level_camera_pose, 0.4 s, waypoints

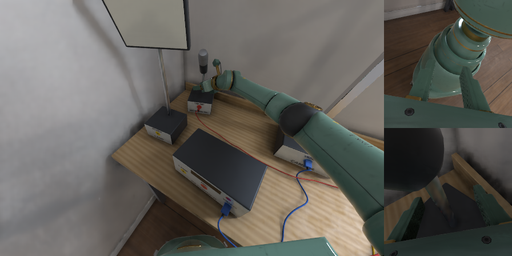R 46 369 640, -53 50 68, 79 0 62, 70. L -322 447 -110, 80 59 15, 28 -14 -95, 36. Base. Head -5 48. Camera 478, 0 74 67, 100 0 0
R512592410447550568579500562070 L420612222580559515528486405036 B500500500 E500500

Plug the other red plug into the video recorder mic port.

R512592410447550568579501562017
